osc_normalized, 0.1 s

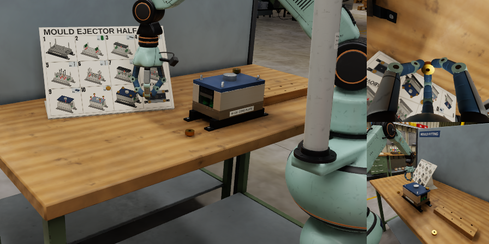R 507 253 995, 0 0 -100, 14 99 0, 19, tips 0 -17 145, 15 8 144, -17 9 145. Base. Camera -540 973 1380, 72 -60 -35, -63 -78 4

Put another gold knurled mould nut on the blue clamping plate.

[-0.036, -0.079, 0.130, 0.003, -0.006, 0.116, 0.94, 0.000, 0.000, 0.000, 0.000, 0.000, 0.000, 0.000, 0.000, 0.000, 0.000, 0.000, 0.000]
